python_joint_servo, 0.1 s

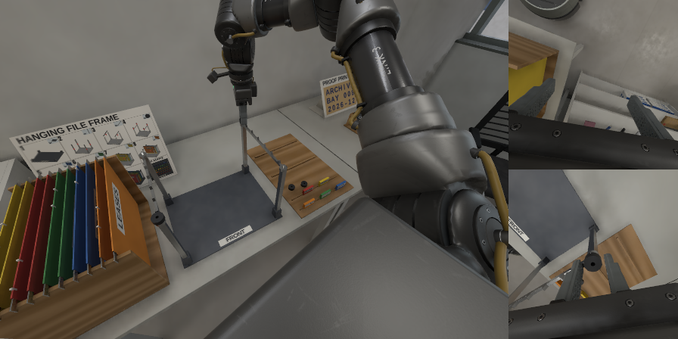R joints 124 31 -137 79 -69 33 -109, 597 -380 276, 0 0 -100, 88 -48 0, 33. L joints -25 127 28 120 -70 27 142, 409 442 302, 0 0 -100, 0 100 0, 110. Torso joints 705. Base. Head -38 47. Camera 113 -49 642, 54 -42 -73, -62 -79 0
right.servo_j([2.168, 0.545, -2.385, 1.373, -1.206, 0.583, -1.910])
right.gripper.move(0.033)
left.servo_j([-0.438, 2.219, 0.484, 2.100, -1.216, 0.469, 2.483])
left.gripper.move(0.110)
torso.move(0.705)
base.move(0.000, 0.000, 0.000)
head.move(-0.664, 0.820)

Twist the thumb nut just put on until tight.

right.servo_j([2.177, 0.543, -2.405, 1.385, -1.187, 0.588, -2.404])
